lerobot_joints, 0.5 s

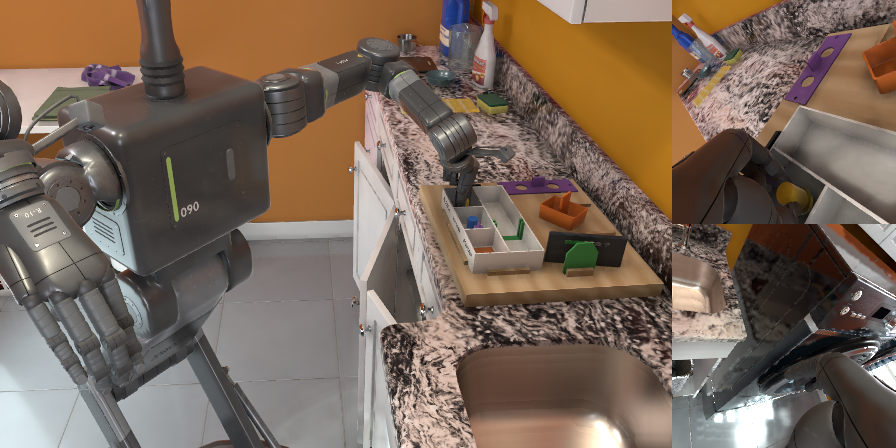R joints 14 111 19 118 -76 76 -146, 349 -362 1265, 0 0 -100, 100 0 0, 96, tips 15 -12 123, 21 106 124, 4 106 125, -13 107 122, -28 104 102. L joints 95 98 -107 125 55 -107 132, 238 539 981, -1 2 -100, 30 -96 -2, 6, tips 15 -33 124, 16 -62 125, 6 -45 63, -10 -43 56, -22 -42 51. Torso joints 356. Base. Camera 819 -566 1663, -55 65 -52, 76 65 0
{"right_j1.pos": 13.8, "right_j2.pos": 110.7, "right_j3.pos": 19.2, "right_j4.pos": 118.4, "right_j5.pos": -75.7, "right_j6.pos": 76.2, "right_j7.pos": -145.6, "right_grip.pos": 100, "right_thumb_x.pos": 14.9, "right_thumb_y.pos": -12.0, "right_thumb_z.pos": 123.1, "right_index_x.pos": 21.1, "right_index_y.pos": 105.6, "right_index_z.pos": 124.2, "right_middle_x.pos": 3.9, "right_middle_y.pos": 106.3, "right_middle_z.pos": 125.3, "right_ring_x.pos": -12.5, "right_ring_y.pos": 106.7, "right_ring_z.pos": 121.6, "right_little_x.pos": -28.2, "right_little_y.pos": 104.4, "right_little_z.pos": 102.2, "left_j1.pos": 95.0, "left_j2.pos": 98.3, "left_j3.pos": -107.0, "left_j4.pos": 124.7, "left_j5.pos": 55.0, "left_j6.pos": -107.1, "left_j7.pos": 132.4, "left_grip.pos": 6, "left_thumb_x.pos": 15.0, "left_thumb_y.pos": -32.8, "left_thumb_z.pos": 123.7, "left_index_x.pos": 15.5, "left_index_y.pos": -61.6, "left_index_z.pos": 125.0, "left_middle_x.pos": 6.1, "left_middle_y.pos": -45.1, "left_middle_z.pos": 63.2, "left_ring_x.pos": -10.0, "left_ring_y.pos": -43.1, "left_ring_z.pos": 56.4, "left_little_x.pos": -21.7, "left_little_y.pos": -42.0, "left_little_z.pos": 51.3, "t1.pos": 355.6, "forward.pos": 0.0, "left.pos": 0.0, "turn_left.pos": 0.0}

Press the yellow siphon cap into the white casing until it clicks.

{"right_j1.pos": 13.0, "right_j2.pos": 111.4, "right_j3.pos": 19.6, "right_j4.pos": 118.2, "right_j5.pos": -75.4, "right_j6.pos": 75.7, "right_j7.pos": -145.5, "right_grip.pos": 100, "right_thumb_x.pos": 14.9, "right_thumb_y.pos": -12.0, "right_thumb_z.pos": 123.1, "right_index_x.pos": 21.1, "right_index_y.pos": 105.6, "right_index_z.pos": 124.3, "right_middle_x.pos": 3.9, "right_middle_y.pos": 106.3, "right_middle_z.pos": 125.3, "right_ring_x.pos": -12.6, "right_ring_y.pos": 106.7, "right_ring_z.pos": 121.6, "right_little_x.pos": -28.2, "right_little_y.pos": 104.3, "right_little_z.pos": 102.2, "left_j1.pos": 93.1, "left_j2.pos": 97.3, "left_j3.pos": -108.9, "left_j4.pos": 123.4, "left_j5.pos": 54.0, "left_j6.pos": -104.1, "left_j7.pos": 134.0, "left_grip.pos": 0, "left_thumb_x.pos": 20.0, "left_thumb_y.pos": -67.5, "left_thumb_z.pos": 107.1, "left_index_x.pos": 22.4, "left_index_y.pos": -27.7, "left_index_z.pos": 107.6, "left_middle_x.pos": 6.1, "left_middle_y.pos": -45.2, "left_middle_z.pos": 63.4, "left_ring_x.pos": -10.1, "left_ring_y.pos": -42.8, "left_ring_z.pos": 56.6, "left_little_x.pos": -21.2, "left_little_y.pos": -42.0, "left_little_z.pos": 50.7, "t1.pos": 355.2, "forward.pos": 0.0, "left.pos": 0.0, "turn_left.pos": 0.0}
